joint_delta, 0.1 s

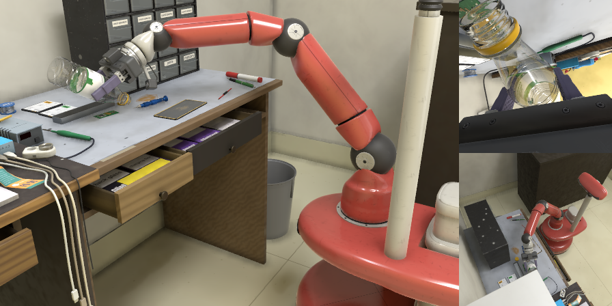R joints 3 36 52 68 17 39 -52, 621 435 796, 24 85 -48, -96 28 1, 63. Torso joints 158. Camera -253 1145 1099, 51 -76 -40, -83 -55 -2

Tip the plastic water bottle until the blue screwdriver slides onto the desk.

R528466501524500542505496
